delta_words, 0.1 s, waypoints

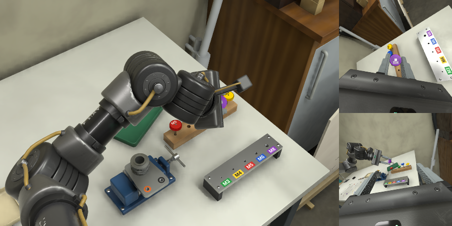R 398 627 530, -80 7 60, 60 21 77, 110. L 117 693 648, 39 70 60, 9 62 -78, 29. Camera 856, 1 75 66, 100 -1 0

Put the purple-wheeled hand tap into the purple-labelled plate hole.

R right 0 L right 31 down 1 near 5 tipnear 5 ccw 11 tipright 11 close 28
